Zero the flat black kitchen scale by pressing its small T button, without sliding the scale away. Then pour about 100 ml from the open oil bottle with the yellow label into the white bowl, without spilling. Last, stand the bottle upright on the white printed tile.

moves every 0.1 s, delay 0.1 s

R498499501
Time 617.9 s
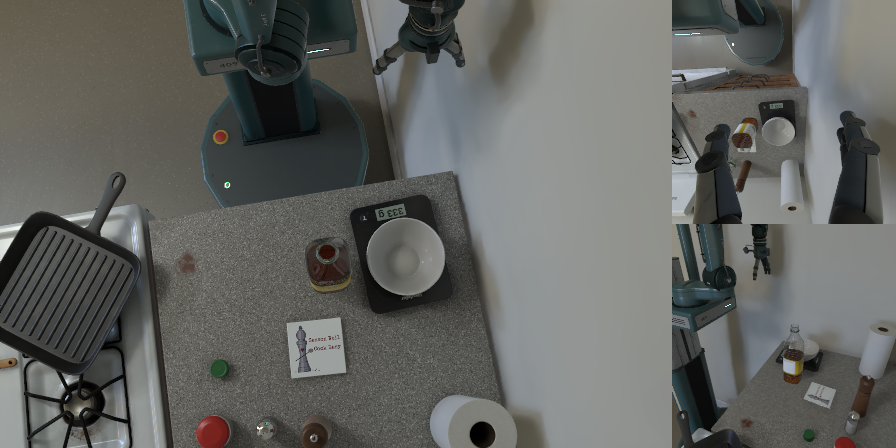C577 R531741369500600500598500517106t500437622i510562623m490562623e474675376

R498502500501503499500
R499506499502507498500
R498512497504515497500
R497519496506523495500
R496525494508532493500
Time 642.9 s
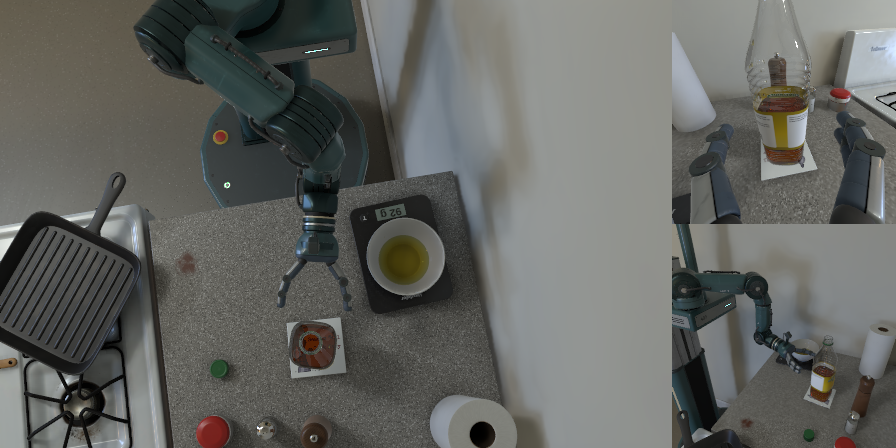C577 R490806284495517402400500505104t500440622i510559623m490559623e488739344

done
